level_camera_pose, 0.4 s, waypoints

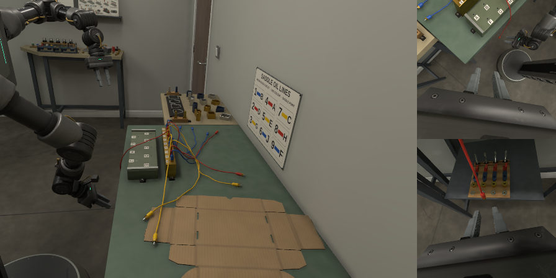R -371 804 923, 64 71 31, 44 0 -90, 27. L -453 367 1241, 28 91 -29, -73 1 -68, 27. Base. Camera 1496, 4 44 90, 100 -9 0
R407701481564571531544500410027 L387592560528591471427501432027 B500500500

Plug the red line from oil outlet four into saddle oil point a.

R407704481563571531545500411027
